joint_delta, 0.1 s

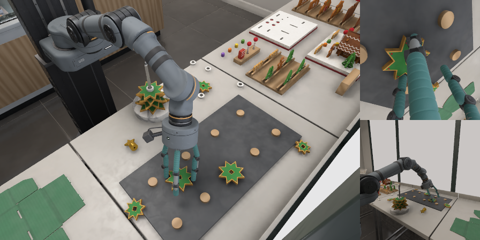R joints -6 6 61 57 -42 57 -97, 787 -82 33, 27 -34 -90, 96 18 22, 83. Torso joints 710. Base. Camera 1048 -294 725, -48 42 -77, 69 72 -3

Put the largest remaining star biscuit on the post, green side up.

R500500500500500500500489 B500500500
